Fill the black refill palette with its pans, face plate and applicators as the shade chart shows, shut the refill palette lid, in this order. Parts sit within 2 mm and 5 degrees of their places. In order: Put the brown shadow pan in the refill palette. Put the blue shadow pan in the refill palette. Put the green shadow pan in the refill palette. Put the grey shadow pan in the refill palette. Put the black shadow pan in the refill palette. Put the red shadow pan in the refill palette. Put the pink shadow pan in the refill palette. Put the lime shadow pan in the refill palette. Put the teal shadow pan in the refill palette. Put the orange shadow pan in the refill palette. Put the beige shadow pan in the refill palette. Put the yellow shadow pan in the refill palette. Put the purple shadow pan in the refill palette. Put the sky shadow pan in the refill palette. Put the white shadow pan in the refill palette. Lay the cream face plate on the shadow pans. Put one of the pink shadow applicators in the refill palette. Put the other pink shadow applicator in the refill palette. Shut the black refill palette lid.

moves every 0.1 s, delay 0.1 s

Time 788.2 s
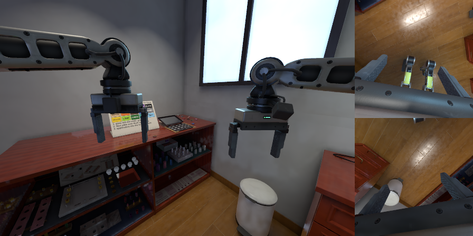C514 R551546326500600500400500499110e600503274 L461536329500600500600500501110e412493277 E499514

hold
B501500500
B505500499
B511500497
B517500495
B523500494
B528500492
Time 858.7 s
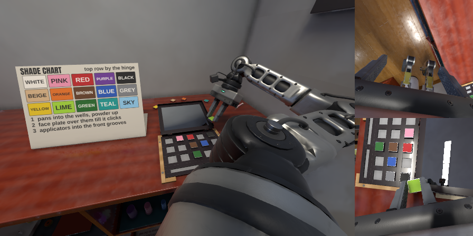C535 R533571351461589476448500586027e593542306 L393528248500600500550500587110e413485179 E440534

R479500467499472500500e497486510
R478500468499472500500e494487515
R476500468499472501500
R475500469500472501500
R475501470500471500500
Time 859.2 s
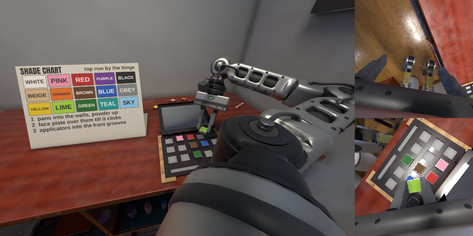C535 R521572333478589459411500547027e590535312 L393528248500600500550500587110e413485179 E440534

R475502471500471500500
R475505471499472500500
R477509473499474500500
R483515479500476500500
R488518487500481501500
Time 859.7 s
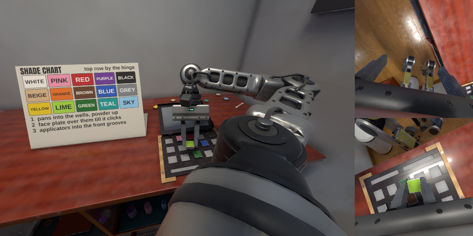C535 R508575318503589454400501495027e578534330 L393528248500600500550500587110e413485179 E440534

R494517494500489501500
R498514498
R500510500
R500507501
hold
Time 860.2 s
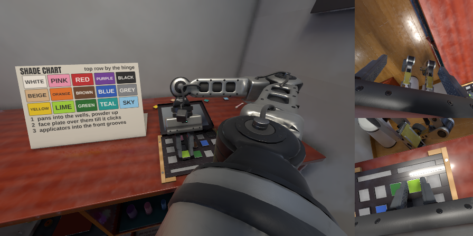C535 R505582315509589455402500481027e573533335 L393528248500600500550500587110e413485179 E440534

R500501500
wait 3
R499501499
R499503499
R500504500
R500503500
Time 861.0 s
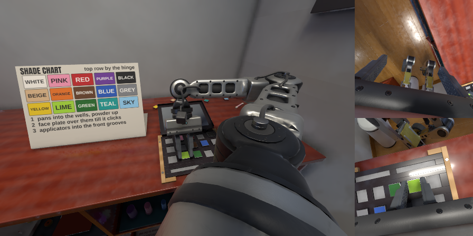C535 R505584315508589455402500481027e573533335 L393528248500600500550500587110e413485179 E440534

R500502500
hold
hold
R500500500499500500510
R500500500499500500506
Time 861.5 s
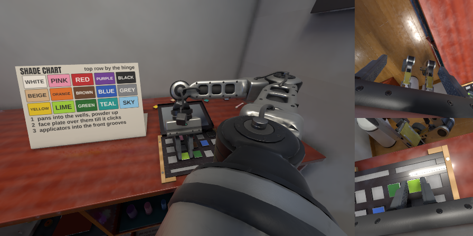C535 R505585315508589455402500481027e572533335 L393528248500600500550500587110e413485179 E440534

R500499500500500500500
R500495500
R501488501500501500500
R504480505500505500500e507505495
R508475510499511500527e513505487
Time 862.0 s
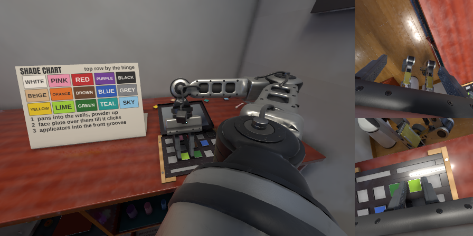C535 R505582315508589454402500481033e573533335 L393528248500600500550500587110e413485179 E440534

R517478518498516500500
R525484527497520500500
R529491533497523500500
R532497535497525500500e521491469
R533500536498525500500e518484471
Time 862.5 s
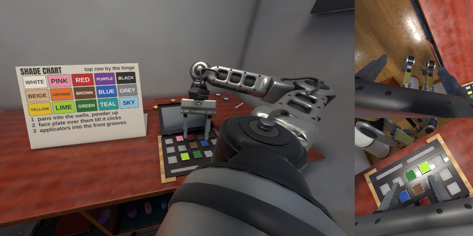C535 R516572327492587451401499514060e584535323 L393528248500600500550500587110e413486179 E440534

R533500538498525500500e512481477
R532500539498525500500e507488485
R530500540498526501500
R528501543498526501500
R525501545499526501500
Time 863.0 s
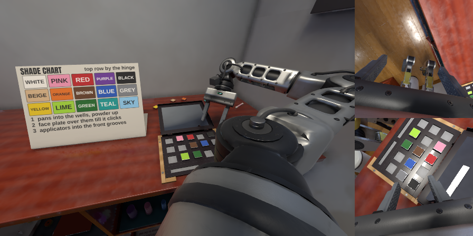C535 R533572348468584456419500559060e590528311 L393528248500600500550500587110e413485179 E440534

R521501548499527501500
R518501550499527502500
R513501552499527502500
R508501554499528502500e488507522
R504501556499528502500
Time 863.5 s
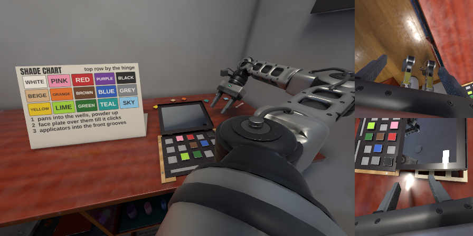C535 R545572374447581476458500591060e588528317 L393528248500600500550500587110e413485179 E440534

R500501556500528503500
R497501556500528503500
R495501557500528502500
R494502557501529502500
R494504555501528503500
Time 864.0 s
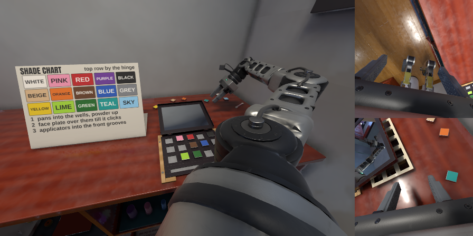C535 R546572404438578506510501600060e578531329 L393528248500600500550500587110e413485179 E440534

R495509549501526502500
R495514540502522501500
R496515523502514501500
R497514509501507501500
hold
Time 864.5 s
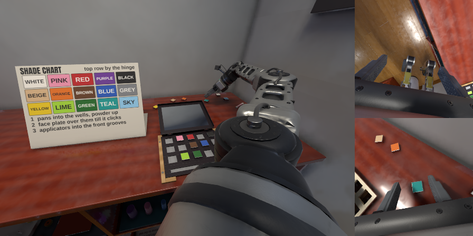C535 R545577427443575533550500587060e570532337 L393528248500600500550500587110e413485179 E440534

R498503500
hold
R499500500
R500500500500500500482
R500504500
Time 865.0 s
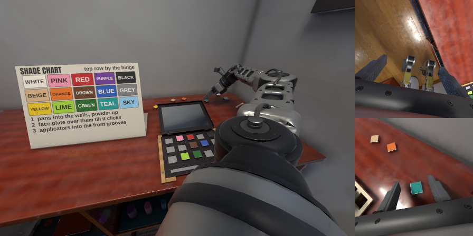C535 R544579427443575534552500586060e571533337 L393528248500600500550500587110e413485179 E440534

R500508500
R500511501
R500512500
R500510500
R500507500
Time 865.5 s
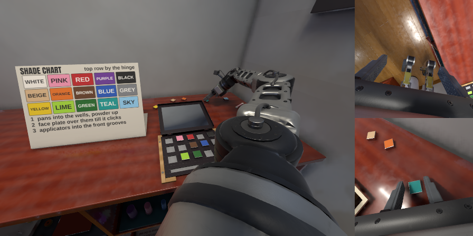C535 R544583427443575534552500586042e570533337 L393528248500600500550500587110e413485179 E440534

hold
hold
hold
R500500500500500500460
R500500500500500500460
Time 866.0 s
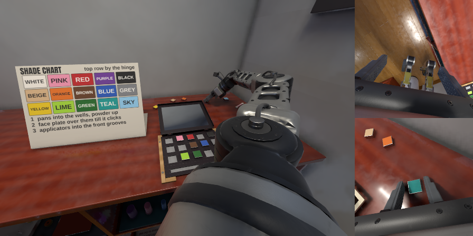C535 R544585427443575534552500586041e570534337 L393528248500600500550500587110e413485179 E440534

R500500500500500500472
hold
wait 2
R500494500
R500488497500499500500
R504484486500493500500
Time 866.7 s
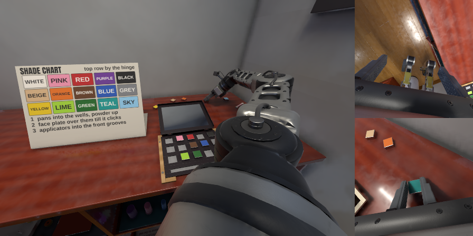C535 R544583427443575534552500586027e570534337 L393528248500600500550500587110e413485179 E440534

R507484474500485500500
R511488463500478500500e513501489
R512494455499473500500
R513498451499471500500
R513500450499470500500
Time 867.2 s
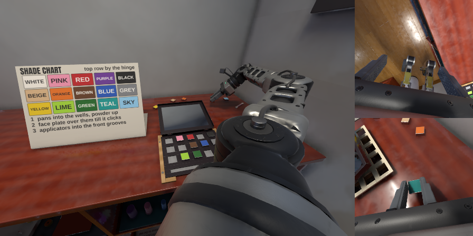C535 R549577409435575512518500598027e576533332 L393528248500600500550500587110e413485179 E440534

R512500450500470500500
R510501450499470501500
R507501450499470500500
R503500450499470500500
R499500449499470500500
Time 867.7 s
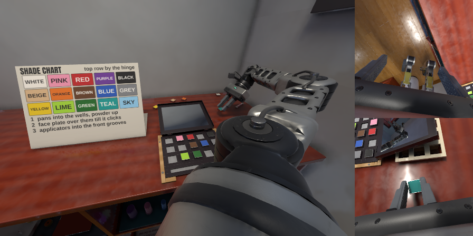C535 R554578382439575476463500593027e583531324 L393528248500600500550500587110e413485179 E440534

R495500450500471500500
R490500451500471500500e508483485
R486500452499470500500e504478488
R481500453499470500500e501479492
R478500455499471500500e499482495
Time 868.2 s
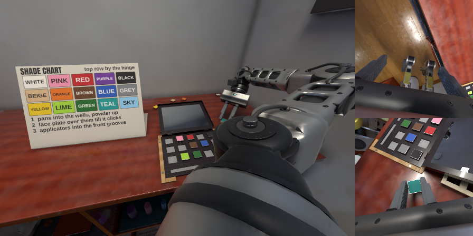C535 R549578356461576448420500560027e588525316 L393528248500600500550500587110e413485179 E440534

R475500456499471501500
R473501457499471501500
R471501457499471500500
R471501458499471500500
R474502461499473500500
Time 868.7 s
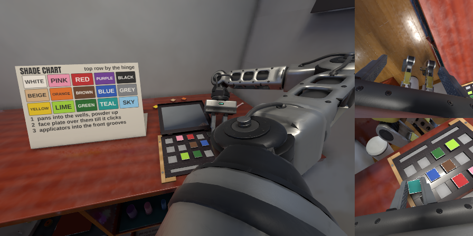C535 R535578332495575434400501509027e587519316 L393528248500600500550500587110e413485179 E440534

R478504467499477501500
R485507478499486501500
R492509488
R496508495
R499506499
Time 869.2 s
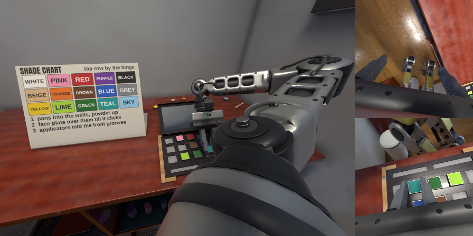C535 R527581319513575435402500481027e582521323 L393528248500600500550500587110e413485179 E440534

hold
R500501500
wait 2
R500501500
R500503500
R500504500
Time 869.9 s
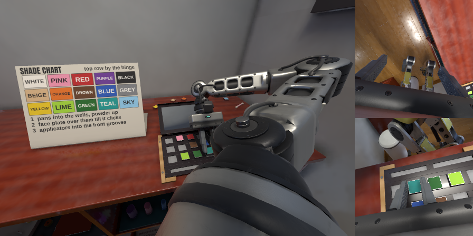C535 R527582319512575435402500481027e582521323 L393528248500600500550500587110e413485179 E440534

R500504500
R500503500
R500502500
hold
R500501500
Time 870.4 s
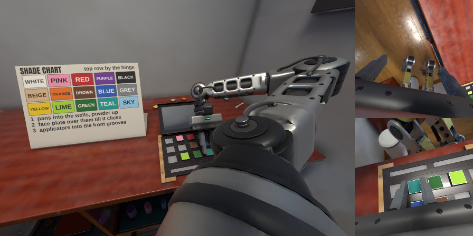C535 R527584319512575435402500481027e582522324 L393528248500600500550500587110e413485179 E440534

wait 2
R500500500501500500510
R500500500501500500506
R500500500500500500500
hold
R500497500
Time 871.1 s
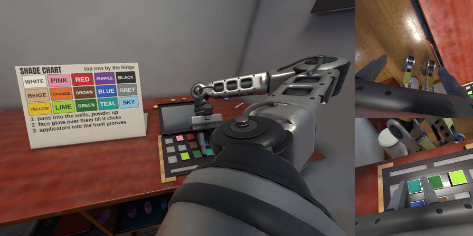C535 R527584319512575435402500481033e582521324 L393528248500600500550500587110e413485179 E440534

R500491500
R500480501500504500500
R499468504501512500500
R498464512502518500531e512497482
R497468522502521500500
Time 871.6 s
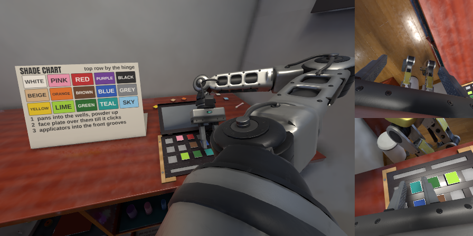C535 R527575320507576435401500489033e584520320 L393528248500600500550500587110e413485179 E440534

R495476533502524500500
R493486544502527500500
R492494550502529499500
R491498553502530499500
R491500554503530499500
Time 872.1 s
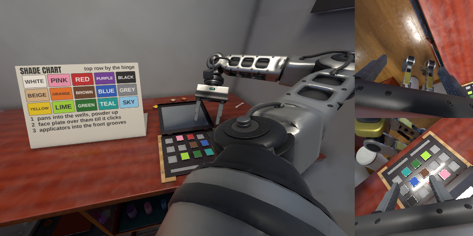C535 R524564340478578442407500536064e585519318 L393528248500600500550500587110e413485179 E440534

R492501555503530498500
R492501555503530497500
R491501554503530497500
R491501554502530498500
R491502555502530498500
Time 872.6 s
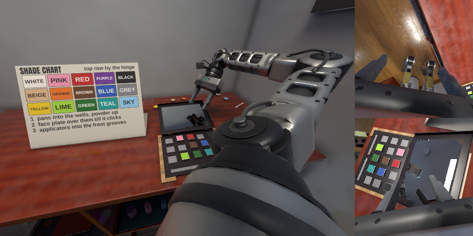C535 R519564369454582465441501581064e580519325 L393528248500600500550500587110e413485179 E440534

R491502555502530497500
R491501555502530497500
R491501555501530497500
R491501555501530497500
R491501555501530496500
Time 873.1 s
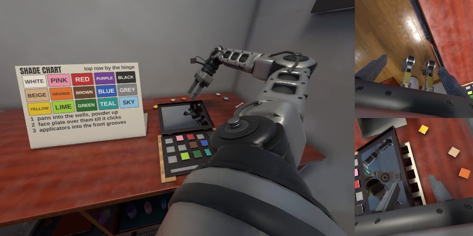C535 R515564399447585495493501600064e571522335 L393528248500600500550500587110e413485179 E440534

R491501556501530496500
R492506553500529497500
R493514547499527498500e461532521
R494522536499525498500
R495528524500523497500
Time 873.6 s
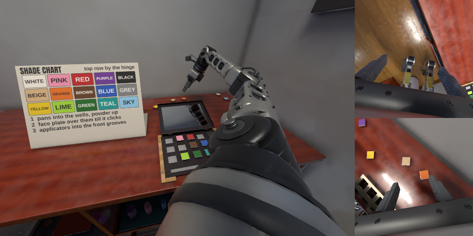C535 R511567427456587521545501589064e553536347 L393528248500600500550500587110e413485179 E440534

R497529513500518497500
R499523505500511498500
R500514501
R500506500501501500500
hold
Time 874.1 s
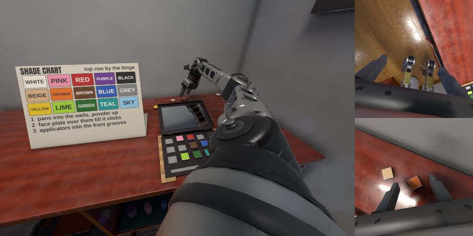C535 R509579434466589531568500573064e550539348 L393528248500600500550500587110e413485179 E440534

hold
hold
R499504500500500500482
R499508500500501500500
R499511500
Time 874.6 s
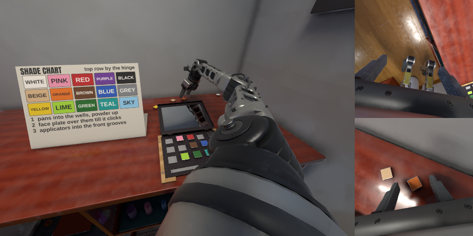C535 R509581434466589532568500573050e551539348 L393528248500600500550500587110e413485179 E440534

R500511500
R500510500
R500506501
R499503500
R499501500
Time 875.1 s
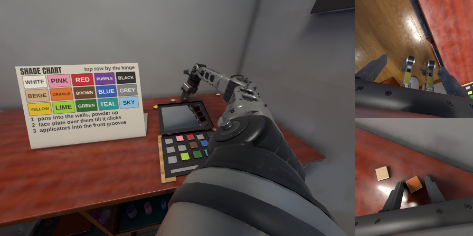C535 R509586434466589532569500573046e551540348 L393528248500600500550500587110e413485179 E440534

hold
R500500500500500500460
R500500500500500500460
R500500500500500500465
hold
